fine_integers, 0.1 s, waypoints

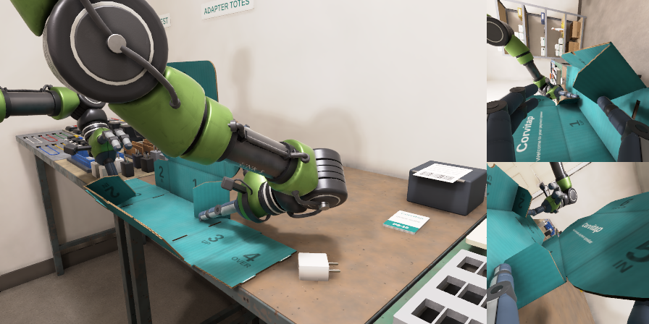R 505 -112 97, 16 98 12, 40 -18 90, 126, tips 0 -92 137, 12 99 131, -12 102 129. L 402 79 101, -14 -96 -26, 6 25 -97, 89, tips 0 54 146, 12 -52 146, -12 -52 146. Base. Camera 49 -602 299, 71 66 -26, 67 -74 -3
50493,-11249,9667,-5849,-18641,-21918,12610,0,-9186,13669,1152,9902,13075,-1151,10187,12883,40181,7899,10054,-1974,-24257,18647,8916,0,5418,14580,1151,-5208,14639,-1152,-5208,14639,0,0,0

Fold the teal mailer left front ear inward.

50208,-11095,8900,-5649,-18946,-21966,12610,0,-10731,11881,1151,10302,12775,-1152,10251,12825,43486,14125,8598,-3528,-26386,19128,8326,0,5189,14492,1152,-4970,14638,-1152,-4971,14638,-6,-81,2
